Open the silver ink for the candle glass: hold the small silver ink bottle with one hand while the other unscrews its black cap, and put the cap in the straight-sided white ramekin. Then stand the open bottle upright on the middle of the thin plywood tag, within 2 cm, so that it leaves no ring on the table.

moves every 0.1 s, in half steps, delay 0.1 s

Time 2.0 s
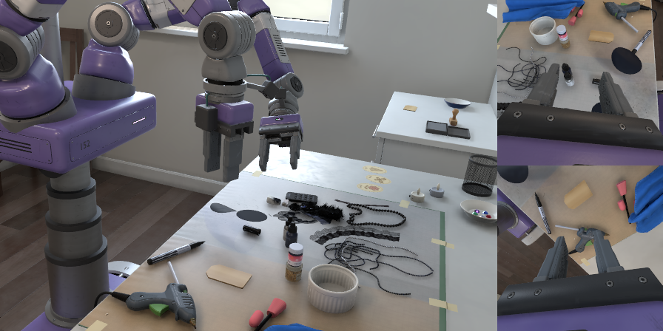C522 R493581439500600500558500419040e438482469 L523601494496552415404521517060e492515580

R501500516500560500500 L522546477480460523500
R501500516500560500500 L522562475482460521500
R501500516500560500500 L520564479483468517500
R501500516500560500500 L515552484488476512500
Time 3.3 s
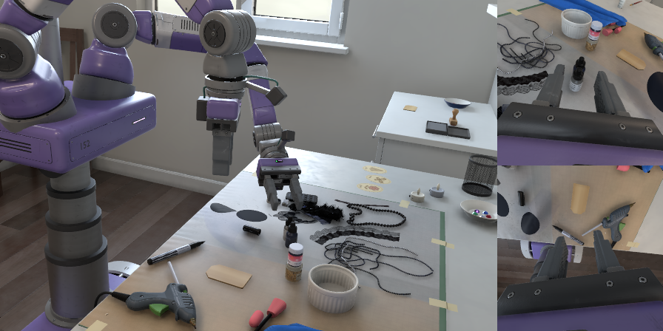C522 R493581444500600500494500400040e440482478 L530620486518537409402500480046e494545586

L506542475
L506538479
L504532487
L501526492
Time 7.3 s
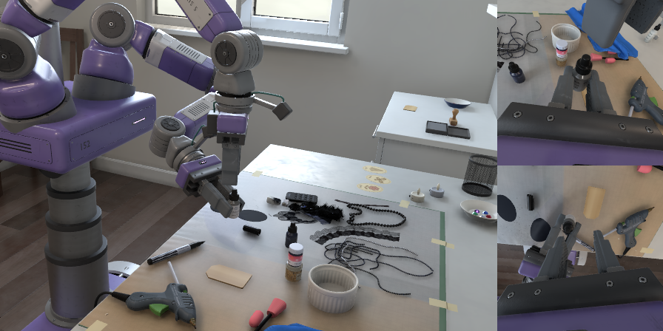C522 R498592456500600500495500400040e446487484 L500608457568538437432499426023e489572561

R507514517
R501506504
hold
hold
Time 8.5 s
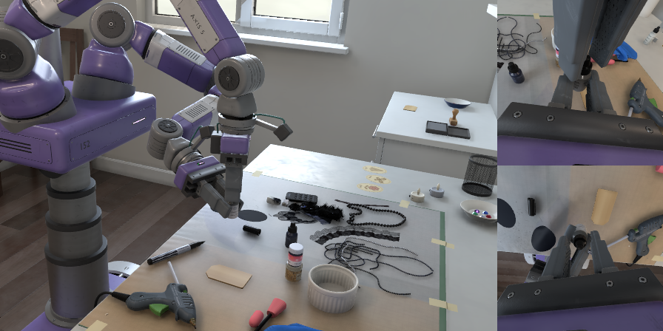C522 R499601458500600500495500400032e450492484 L500608457568537437432500426023e489572561

R500500500500500500468
hold
hold
hold
hold
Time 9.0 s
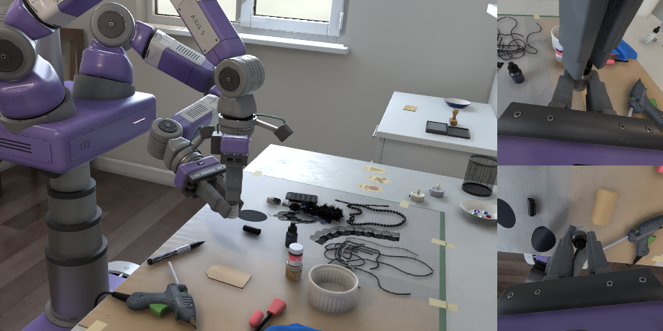C522 R499601458500600500495500400018e450492484 L500608457568537437432500426023e489571561

hold
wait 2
R500500500500454500500
R500500500500408500500
R498498498500392500500
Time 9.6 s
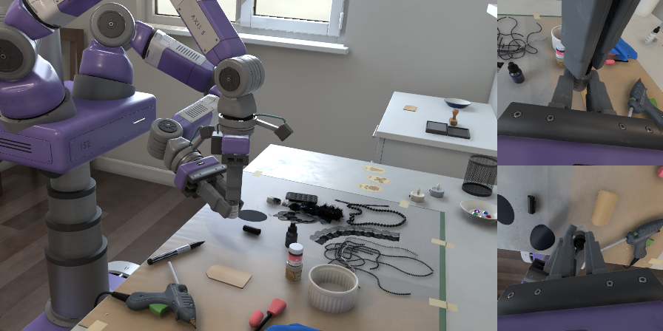C522 R499601459500600500519500402018e449491481 L500608457569537438433500426023e489572561

R498498498500390500500e487494453
R500500500500390500500
R500500498500392500500
R500498498500392500500
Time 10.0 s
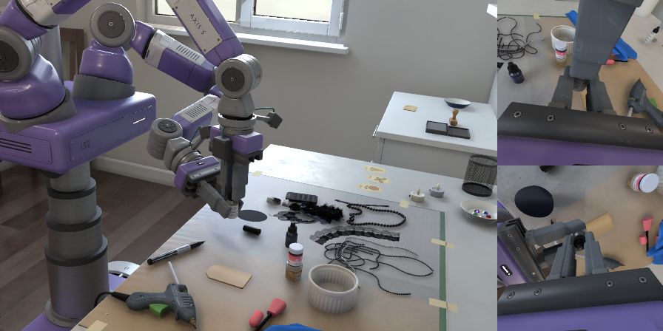C522 R499601459500600500586500449018e446490472 L500608457568537437432500426023e489572561

R500500498500392500500
R500500498500392500500
R500500498500392500500
R500500498500394500500
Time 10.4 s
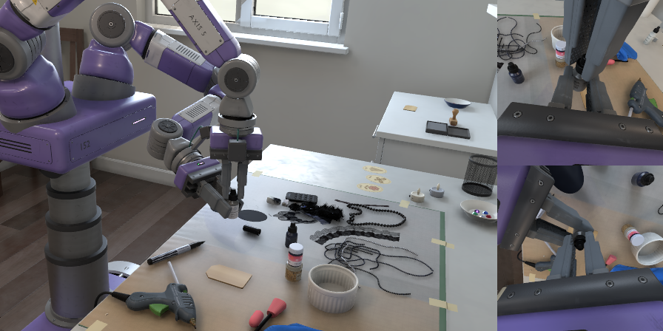C522 R499601459500600500596500529018e444491464 L500608457568537437432500426023e489572561

R500498498500394500500
R502498498500392500500
R502500498500392498500
R502500498500392498500
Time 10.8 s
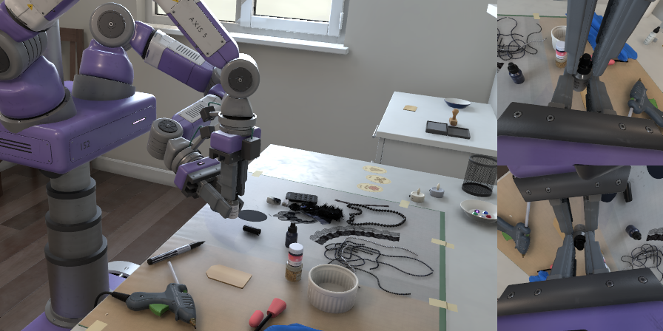C522 R499601458499600500543500590018e442493457 L500608457568537437433500426023e489571561

R500498498498392498500
R500500500498392500500
R500500500500392500500
R502500500500392500500
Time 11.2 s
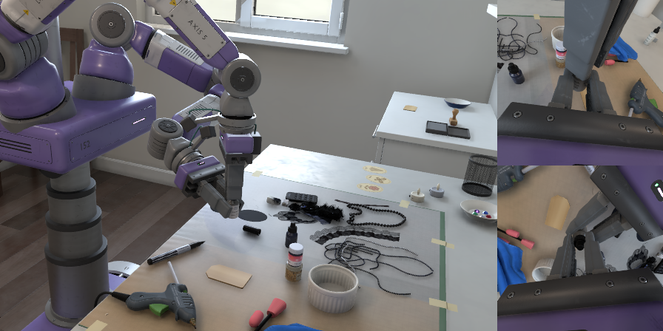C522 R499601458500600500462500592018e441495451 L500608457568537437433500426023e489572561

R502500500500392500500
R502498500500392500500
R500500500500392498500e491518468
R500500500500390498500
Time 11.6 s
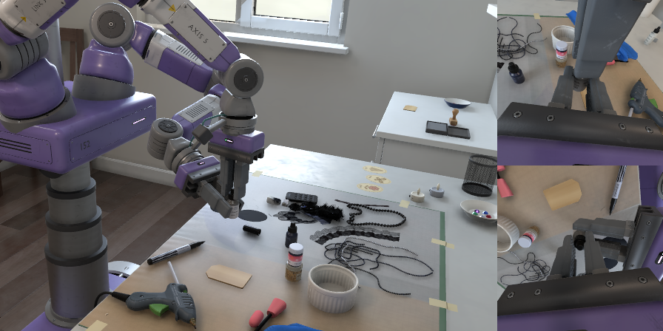C522 R499601458499600500406500534018e439499445 L500608457568537437433500426023e489571561

R500500500500390500500
R502500502500392500500
R500500500500400500510
R500500500500438500509
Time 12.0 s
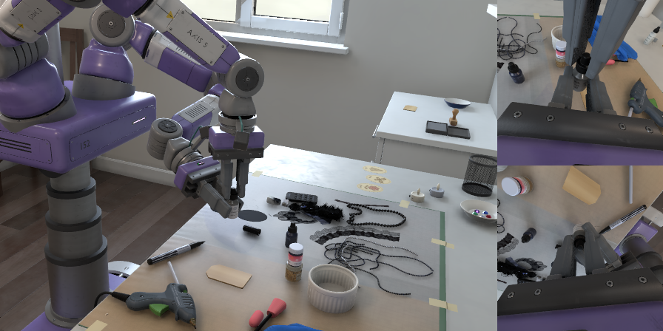C522 R499601458500600500408500462018e438502441 L500608457568537437433500426023e489571561

hold
hold
R500500500500508500500
R500498500500546500500
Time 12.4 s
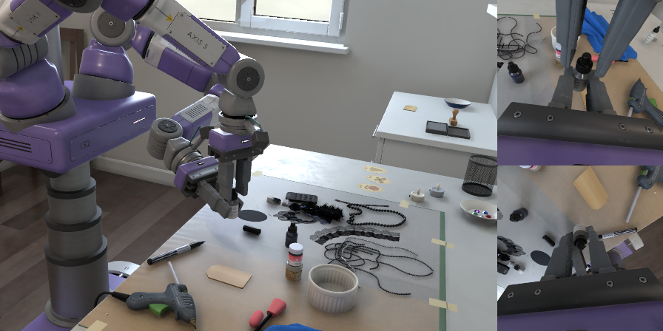C522 R499601458500600500421500438028e438503440 L500608457568538437432500426023e489571561

R500498500500588500500
R500498500500606500500
R500500500500608498500
R500498500500608498500
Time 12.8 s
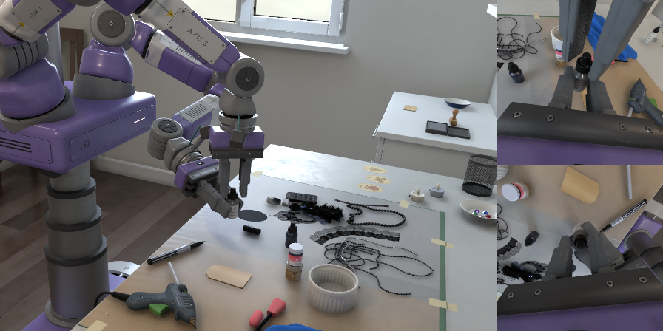C522 R499600458500600500400500500027e439499445 L500608457568537437432500426023e489571561

R500498502502608500500
R500498502502608500500
R500498500500608500500e505488521
R500498500500608500500
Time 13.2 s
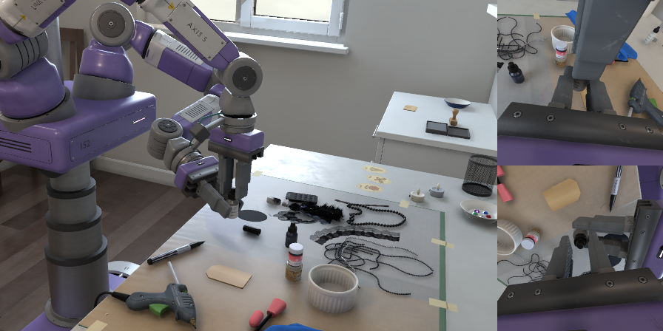C522 R499600458500600500433500574027e440495450 L500608457568537437432500426023e489571561

R498500498500608502500
R500498500500608500500
R502498500500608500500
R500498500500608500500
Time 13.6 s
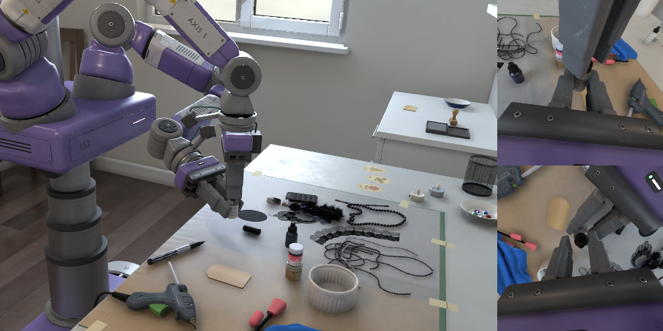C522 R499600458500600500509500600027e441492456 L500608457568537437432500426023e489571561

R500500500500608500500
R498500500500608500500
R500498500500608500500
R500498502500608500500
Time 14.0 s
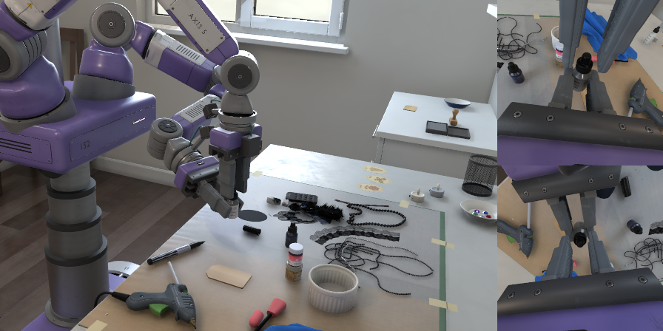C522 R499599458500600500574500568027e443491461 L500608457568537437432500426023e489572561

R500498500500608500500
R500500500500608500500
R500500500500608500493e508496528
R500498500500608500500
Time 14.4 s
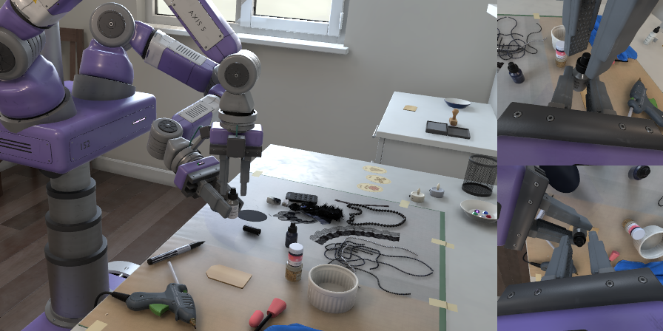C522 R499599458500600500600500491027e445489469 L500608457568537437432500426023e489572561

R500498500500608500500
R500498500500608500500
R500500500500600500500
R500500500500562500500
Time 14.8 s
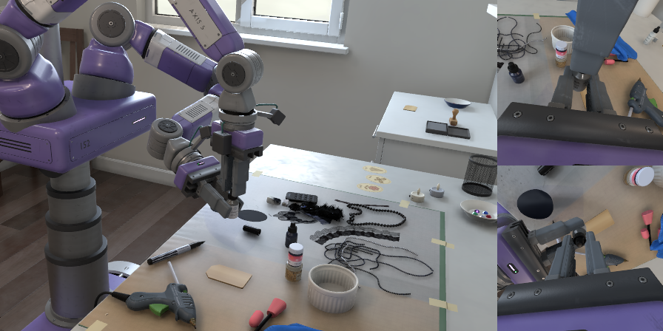C522 R499599458500600500560500420020e447489476 L500608457568537437432500426023e489571561

hold
hold
R500500500500500500480
hold
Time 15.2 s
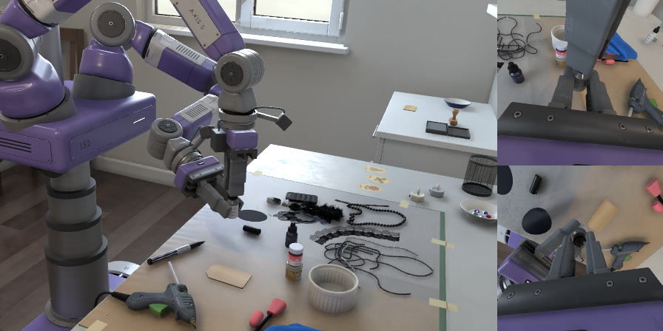C522 R499599458500600500535500406020e448489479 L500608457568537437432500426023e489571561

hold
hold
hold
hold
R500500500498492500500
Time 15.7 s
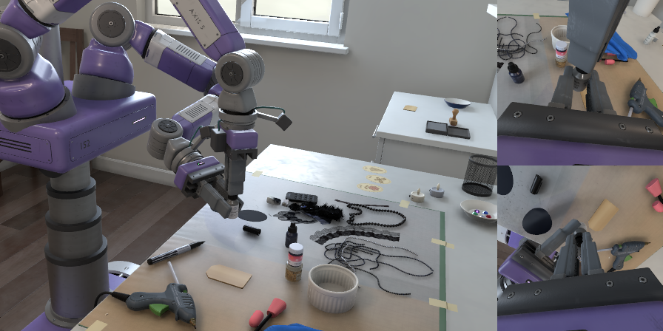C522 R499599458500600500535500406010e448489479 L500608457568538437432500426023e489571561

R500500500500452500500
R500500500500412500500
R500500498500396500500
R500500498500392500500
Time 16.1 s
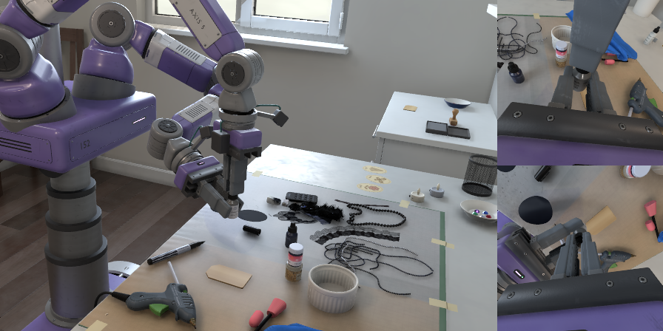C522 R499599459500600500573500432010e446489474 L500608457568537437432500426023e489571561

R500500498500392500500
R500500498500392500500
R500500500500392500500
R500500500500392500500e488506460
